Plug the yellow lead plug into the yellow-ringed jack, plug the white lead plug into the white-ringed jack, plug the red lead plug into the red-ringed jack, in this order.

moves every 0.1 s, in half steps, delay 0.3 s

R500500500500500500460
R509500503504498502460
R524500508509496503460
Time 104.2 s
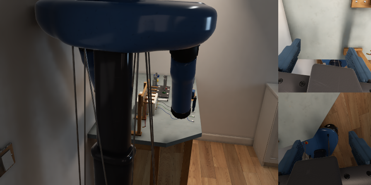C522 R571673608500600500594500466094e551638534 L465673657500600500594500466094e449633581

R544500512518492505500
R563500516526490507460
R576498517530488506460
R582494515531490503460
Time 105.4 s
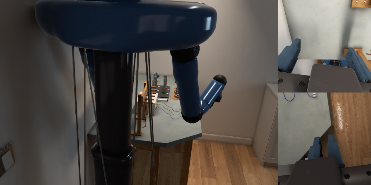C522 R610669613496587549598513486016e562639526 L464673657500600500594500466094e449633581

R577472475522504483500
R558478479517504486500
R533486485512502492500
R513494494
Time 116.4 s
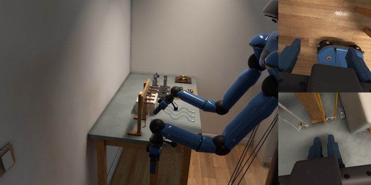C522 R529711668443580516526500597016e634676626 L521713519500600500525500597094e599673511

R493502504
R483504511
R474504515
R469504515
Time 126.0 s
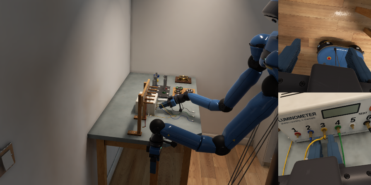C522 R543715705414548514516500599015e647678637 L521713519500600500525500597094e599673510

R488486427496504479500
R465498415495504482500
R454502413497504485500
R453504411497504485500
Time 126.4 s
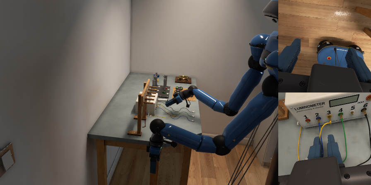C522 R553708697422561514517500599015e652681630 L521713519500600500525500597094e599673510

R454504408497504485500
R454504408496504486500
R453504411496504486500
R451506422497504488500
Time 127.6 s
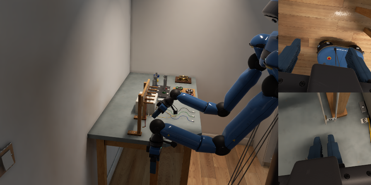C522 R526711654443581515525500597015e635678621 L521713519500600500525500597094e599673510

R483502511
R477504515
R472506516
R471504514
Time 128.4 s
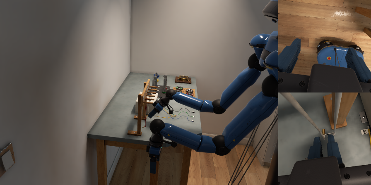C522 R519713658443581515525500597015e629674624 L521713519500600500525500597094e599673510

hold
R500500500
R500500500500500500485
hold
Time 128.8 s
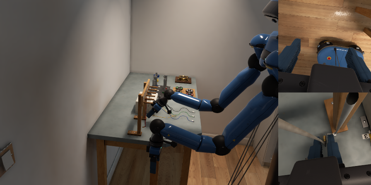C522 R517713658443581515525500597015e626673625 L521713519500600500525500597094e599673510

hold
hold
hold
hold
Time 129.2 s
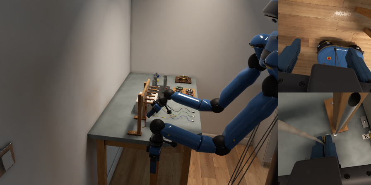C522 R517713658443581515525500597006e626672625 L521713519500600500525500597094e599673510

hold
hold
R522490497504500502500
R544478495508502502500
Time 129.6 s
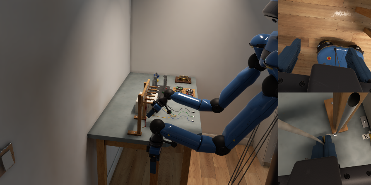C522 R517713658443581515525500597005e626672625 L521713519500600500525500597094e599673510

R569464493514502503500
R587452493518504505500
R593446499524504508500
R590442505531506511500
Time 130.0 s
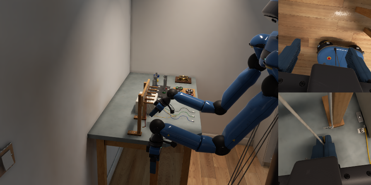C522 R523709658442579519526496596005e631675623 L521713519500600500525500597094e599673510

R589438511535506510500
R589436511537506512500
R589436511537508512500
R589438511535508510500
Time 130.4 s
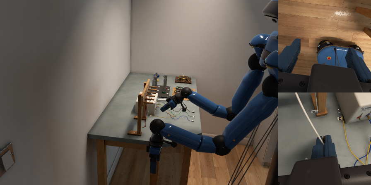C522 R543698658438570535530479593005e649683616 L521713519500600500525500597094e599673510

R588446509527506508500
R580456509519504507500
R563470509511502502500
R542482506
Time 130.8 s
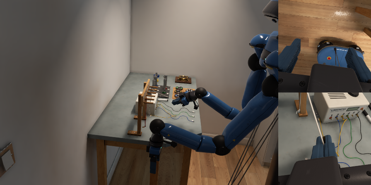C522 R563684660435553554536459584005e669686611 L521713519500600500525500597094e599673511

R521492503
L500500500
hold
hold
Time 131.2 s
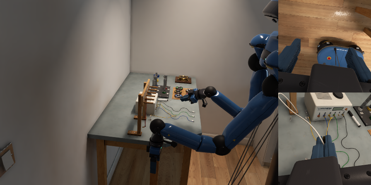C522 R575678661435549558538454580005e681685607 L521713519500600500525500597094e599673510

hold
hold
hold
R497508517497498502500
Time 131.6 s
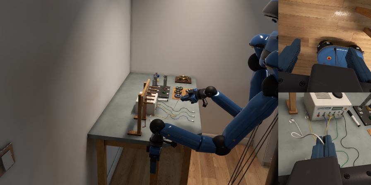C522 R575678661435549559538454580005e682685607 L521713519500600500525500597094e599673510

R491520537491494504500
R486532559486490504500
R485540575483490507500
R482542581481490508500
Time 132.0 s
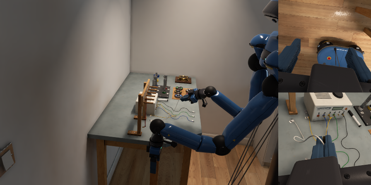C522 R574680663434549557538456582005e682685607 L521713519500600500525500597094e599673511

R481544584481488508500
R481544584481488508500
R483542583481488508500
R483542583483488507500
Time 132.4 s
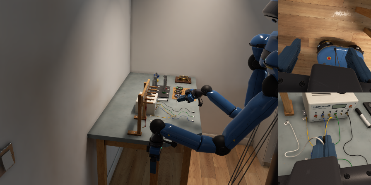C522 R570689680427552544532470590005e674686608 L521713519500600500525500597094e599673510

R483542583483488507500
R483542583481488508500
R482542581481488508500
R474542570484490505500
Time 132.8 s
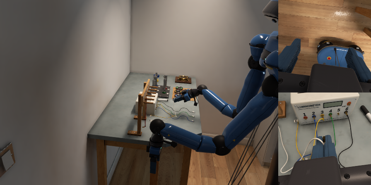C522 R566698698420553530525484596005e664685619 L521713519500600500525500597094e599673510

R464542555488492503500
R449540536
R438538519
R438528507
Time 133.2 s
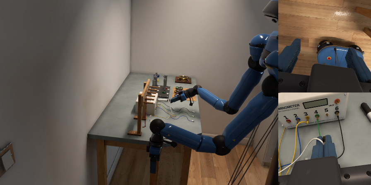C522 R561708715416551516517498599005e655680636 L521713519500600500525500597094e599673510

R447516504500500500500
R461506502
R474500500
R488498501
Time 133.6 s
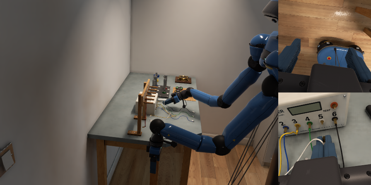C522 R549715720415551514516500599005e646674646 L521713519500600500525500597094e599673511

R497500499
hold
hold
R498498501499500496500
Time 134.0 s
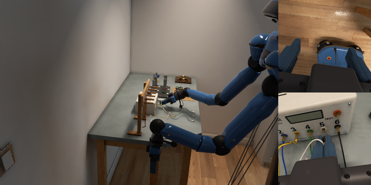C522 R544715720415551514516500599005e641671649 L521713519500600500525500597094e599673510

R497496502498500494500
R496496501
R494498499
R491498501
R491498501
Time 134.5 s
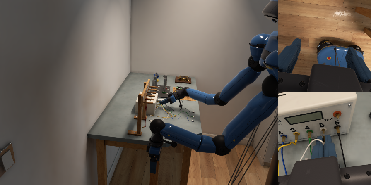C522 R544715720416553513516500599005e641671650 L521713519500600500525500597094e599673510

R491500501
R491500501
R489500502
R487500502
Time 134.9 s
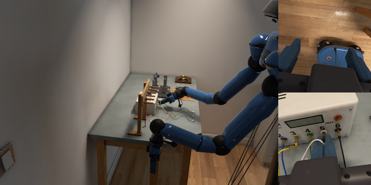C522 R542715721416553513516500599005e639670651 L521713519500600500525500597094e599673510

R485500503
R485500503
R485500503
hold
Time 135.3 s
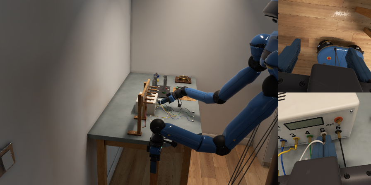C522 R541715721417553513516500599005e638669652 L522713519500600500525500597094e599673511

hold
hold
R493498500
hold
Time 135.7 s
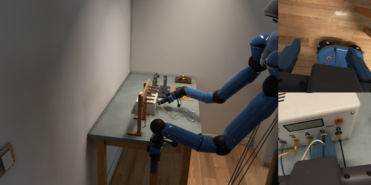C522 R540715721417554513516500599005e637668652 L522713519500600500525500597094e599673511

hold
R494498499
R497500499
R501500497
R503502498
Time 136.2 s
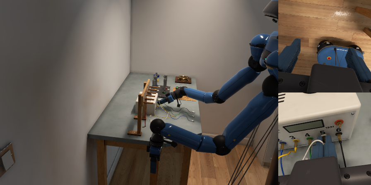C522 R540715721417554513516500599005e637668652 L522713519500600500525500597094e599673511

hold
R502502496500500500510
hold
hold
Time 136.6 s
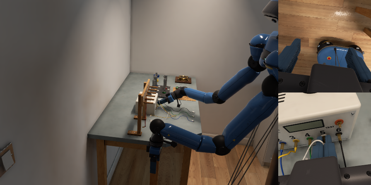C522 R540715721416553514516500599005e638668652 L521713519500600500524500597094e599673510

hold
hold
R501498502
hold
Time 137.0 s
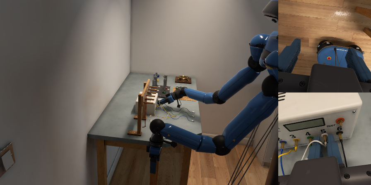C522 R540716721416553514516500599015e638669651 L521713519500600500525500597094e599673510

hold
hold
R512498497
R527496494
R547488491501500497500
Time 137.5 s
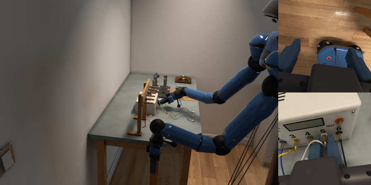C522 R540715721416553514516500599015e638669651 L521713519500600500525500597094e599673510

R559478485498500494500
R562466474498500489500
R554458462497500485500
R526468442498502487500
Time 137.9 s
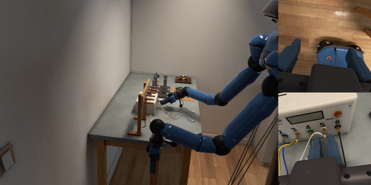C522 R546714720417554514516499599015e642672648 L521713519500600500525500597094e599673510

R496484421498502489500
R475496408497500492500
R469500406497502492500
R469504403497502492500
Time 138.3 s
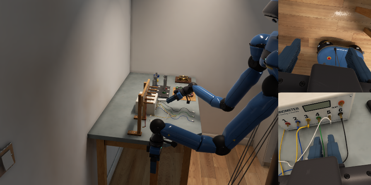C522 R556707711422562514517499599015e649678639 L521713519500600500525500597094e599673511

R469502403498502494500
R469502403498502494500
R468502404498502494500
R468502404498502494500
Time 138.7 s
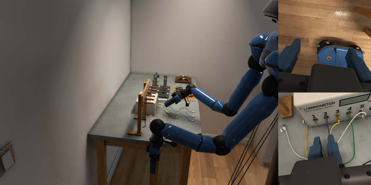C522 R550707691427567514519500598015e651681629 L521713519500600500525500597094e599673510

R468502404497502492500
R469502403497500492500
R469502403498500494500
R469502403498502494500
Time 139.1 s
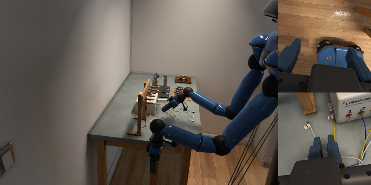C522 R543707670430570515521500598015e652683621 L521713519500600500525500597094e599673511

R468502404497502492500
R468502404497502492500
R469502403498502494500
R469502403498502494500
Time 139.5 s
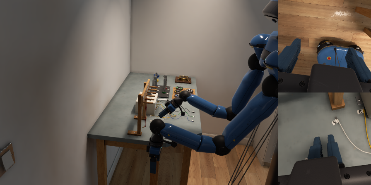C522 R536708648435574515522500597015e649683617 L521713519500600500525500597094e599673511

R469502406497502492500
R467504417497500492500
R463506433498500494500
R465510461
